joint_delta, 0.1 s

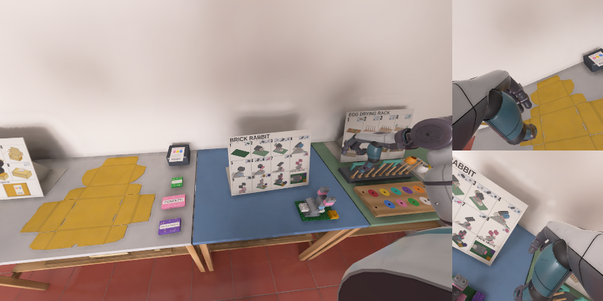R joints -10 45 54 121 59 -85 3, 411 -657 250, 0 1 -100, 98 -19 0, 53, tips 21 8 153, 21 108 155, 9 55 92. L joints 119 90 -92 121 75 -66 34, 589 478 393, 1 0 -100, -100 0 -1, 36, tips 21 -30 154, 30 -86 154, 5 -87 154. Torso joints 515. Base. Camera 169 -27 711, 69 -23 -69, -32 -95 0

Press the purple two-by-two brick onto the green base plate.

R511516490469509511482501t500501500i500500500m500500500 L500501500500500500500500t500500500i500499500 B500500500
